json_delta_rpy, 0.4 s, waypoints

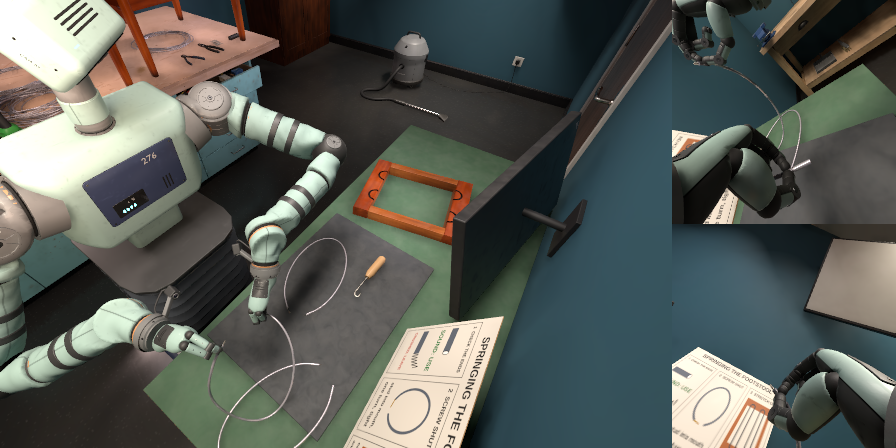R 447 -133 259, 77 36 -52, 58 -8 81, 0, tips 15 32 91, 16 43 92, 6 38 52. L 393 -5 120, 2 0 -100, -50 87 -1, 0, tips 15 -31 91, 16 -44 93, 6 -38 52. Base. Camera 720 -182 834, -37 54 -76, 82 58 1

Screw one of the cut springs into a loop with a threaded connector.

{"right": {"position": {"x": 8.7, "y": 8.5, "z": 26.0}, "rotation": {"roll": 3.9, "pitch": 1.9, "yaw": 1.1}, "thumb": {"thumb_x": 0.1, "thumb_y": 11.0, "thumb_z": -5.1}, "index": {"index_x": 3.3, "index_y": -13.4, "index_z": -11.2}, "middle": {"middle_x": 0.0, "middle_y": 0.0, "middle_z": 0.1}}, "left": {"position": {"x": 16.4, "y": 11.5, "z": 30.0}, "rotation": {"roll": -0.6, "pitch": -3.0, "yaw": 9.7}, "grip": 0.01, "thumb": {"thumb_x": 1.0, "thumb_y": -14.1, "thumb_z": -8.4}, "index": {"index_x": 3.0, "index_y": 13.5, "index_z": -9.5}, "middle": {"middle_x": 0.0, "middle_y": 0.0, "middle_z": 0.1}}, "base": {"forward": -0.1, "left": -0.4, "turn_left": 0.0}}
